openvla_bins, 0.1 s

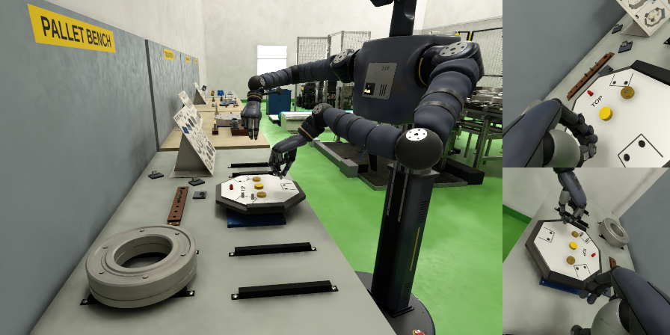R 16 -135 1228, 1 94 33, -22 32 -92, 38, tips 15 20 124, 24 73 126, 6 73 125, -10 40 65, -22 39 59. L 101 14 977, -8 96 27, 100 9 -1, 0, tips 15 -41 124, 24 -52 125, 5 -57 125, -11 -43 56, -22 -42 51. Base. Camera 463, 0 -95 -32

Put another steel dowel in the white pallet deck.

128 128 128 128 128 128 101 128 128 128 128 128 128 128 128 128 128 128 128 128 128 128 133 133 135 127 130 130 0 128 128 128 128 128 128 128 128 128 128 128 128 128 128 128 128 128 128
